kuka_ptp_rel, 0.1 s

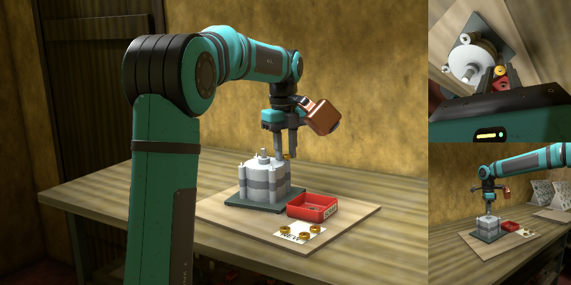R joints -8 11 90 0 79 131, 763 97 125, 0 0 -100, 84 -54 0, 30. Camera -375 -445 509, 80 54 -26, 54 -84 -7

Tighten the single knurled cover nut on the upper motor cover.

PTP_REL {A1 0.00, A2 -0.13, A3 0.19, A4 0.00, A5 -0.44, A6 -12.20}
